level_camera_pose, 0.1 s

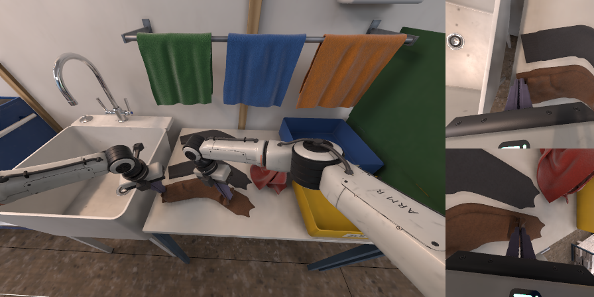R 20 547 284, 39 92 -11, 81 -39 -43, 5. L -255 557 316, 8 97 21, 95 -14 27, 2. Base. Head 0 45. Camera 1360, 0 71 71, 100 0 0
R505637321539592489581461457005 L436639329508597521595486527002 B500500500 E500500

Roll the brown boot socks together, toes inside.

R505637321538592490581461457007 L436639329508597521595486527004 E501500
